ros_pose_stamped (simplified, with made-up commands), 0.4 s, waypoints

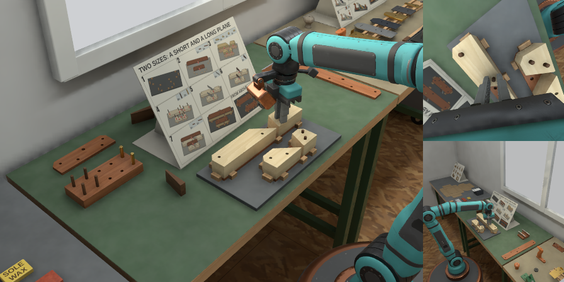R 395 -240 924, -1 0 -100, -65 76 0, 16. Base. Camera 340 978 1730, 17 -79 -60, -98 -20 -1
pose: {position: {x: 0.3949, y: -0.2399, z: 0.9243}, orientation: {x: 0.344, y: -0.939, z: 0.001, w: 0.004}}
gripper: {position: 0.0157}
base: {forward: 0.0000, left: 0.0000, turn_left: 0.000}

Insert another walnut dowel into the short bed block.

pose: {position: {x: 0.3961, y: -0.2389, z: 0.9384}, orientation: {x: 0.344, y: -0.939, z: 0.003, w: 0.005}}
gripper: {position: 0.0216}
base: {forward: -0.0001, left: 0.0000, turn_left: 0.000}
